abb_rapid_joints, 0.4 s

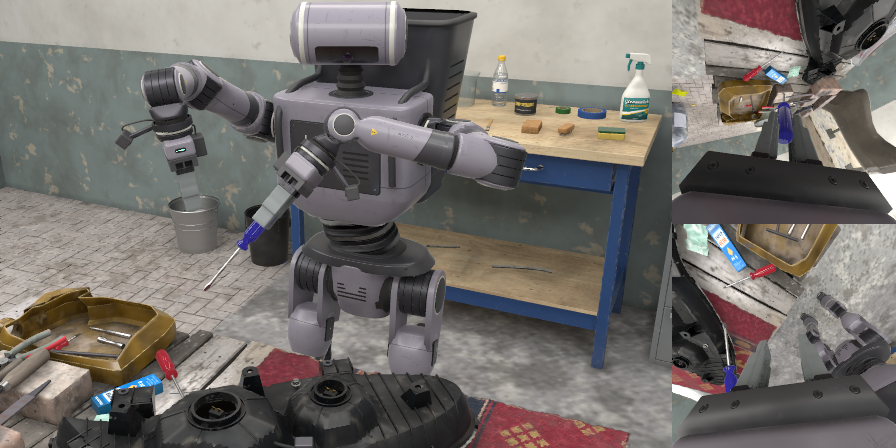R joints 120 -1 -123 34 -40 100 76, 549 -84 1195, -9 10 -99, -71 -70 -1, 40. L joints 99 36 -79 96 82 -63 -16, 559 78 1187, 55 -45 -70, 84 30 46, 19. Torso joints 430. Camera 1561 735 1655, -82 -43 -37, -45 89 -2
T_ROB_R: MoveAbsJ [119.6,-0.6,-122.7,34.4,-39.5,99.8,75.8], vmax, fine, tool0;
T_ROB_R: g_MoveTo 40.2;
T_ROB_L: MoveAbsJ [99.4,35.7,-79.4,96.2,81.6,-63.2,-15.5], vmax, fine, tool0;
T_ROB_L: g_MoveTo 18.8;
Set_torso [429.9];

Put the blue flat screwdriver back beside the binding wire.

T_ROB_L: MoveAbsJ [98.4,35.7,-84.1,105.0,70.0,-51.4,-41.5], vmax, fine, tool0;
T_ROB_L: g_MoveTo 0.2;
